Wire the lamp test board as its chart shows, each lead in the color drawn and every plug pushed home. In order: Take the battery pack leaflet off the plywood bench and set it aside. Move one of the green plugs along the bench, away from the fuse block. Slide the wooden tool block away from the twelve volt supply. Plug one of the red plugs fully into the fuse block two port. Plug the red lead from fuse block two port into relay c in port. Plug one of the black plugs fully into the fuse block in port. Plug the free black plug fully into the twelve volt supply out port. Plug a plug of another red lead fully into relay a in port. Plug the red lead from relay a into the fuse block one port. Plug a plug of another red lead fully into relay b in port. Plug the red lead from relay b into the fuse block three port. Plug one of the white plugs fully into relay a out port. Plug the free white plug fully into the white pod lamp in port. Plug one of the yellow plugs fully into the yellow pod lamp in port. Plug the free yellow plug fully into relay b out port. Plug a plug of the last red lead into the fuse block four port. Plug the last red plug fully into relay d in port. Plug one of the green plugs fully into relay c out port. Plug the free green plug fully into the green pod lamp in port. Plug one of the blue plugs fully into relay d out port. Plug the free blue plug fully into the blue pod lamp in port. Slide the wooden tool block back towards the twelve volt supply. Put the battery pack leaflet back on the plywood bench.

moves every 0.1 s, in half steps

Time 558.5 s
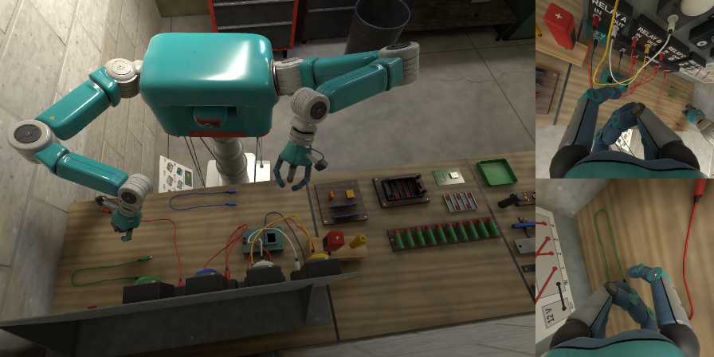C566 R385722301452580464573559535000t500522580i515500623m500493598r485500623e346662348 L516668319482580443476440424000t500478580i515500623m500507598r485500623e587632388

R459504527504538504500e499498501
R458506534504538504500
R457510544506538503500e485496510
R455514554506538503500e482490513
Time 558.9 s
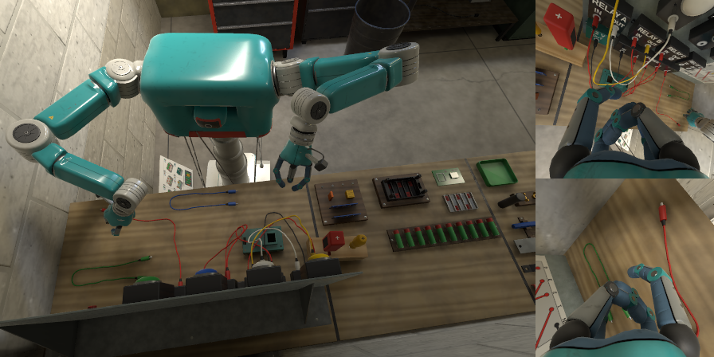C566 R376725308443580483579560515000t500522580i515500623m500493598r485500623e344662349 L516668319482580443476440424000t500478580i515500623m500508598r485500623e587632388

R455518563504538501500e475496517
R453526568506538500500
R453536568506534500500
R457552550504524501500
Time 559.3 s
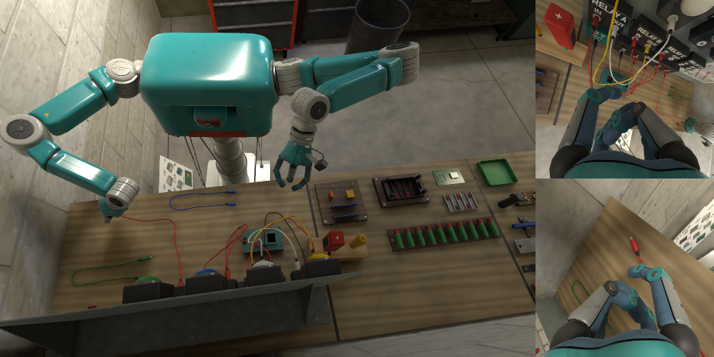C566 R366731322440580502580560495000t500522580i515500623m500492598r485500623e337663353 L516668319482580443476440424000t500478580i515500623m500508598r485500623e587632388

R464562529503512500500
R476552513
R486532506
R493516501
